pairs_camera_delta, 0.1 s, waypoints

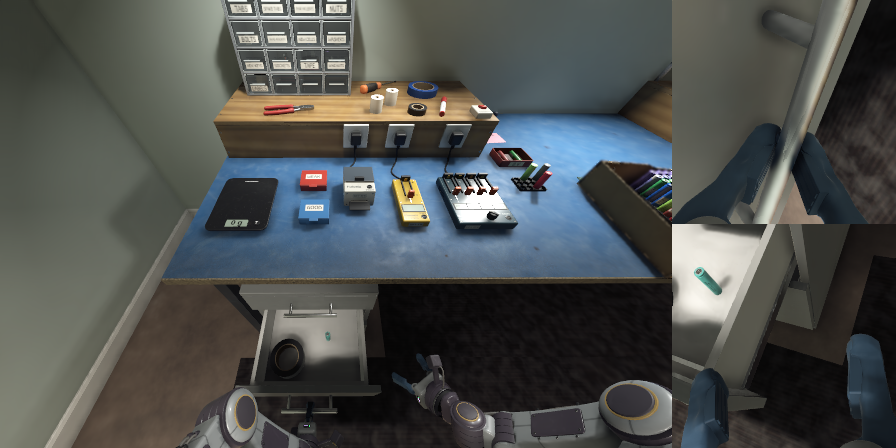R 199 395 611, -37 -4 93, 86 -39 33, 72. L -77 561 677, 0 -16 99, 0 99 16, 5. Base. Head 0 50. Camera 933, 0 -64 -77

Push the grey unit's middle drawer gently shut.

R: position x=+1 y=-1 z=+1 | L: position x=-1 y=-53 z=+45 rotation rx=+0.3 ry=-0.2 rz=-0.2 grip=-5 | base forward=+0 left=+0 turn_left=+0.0 | head pan=+0.7 tilt=+0.0
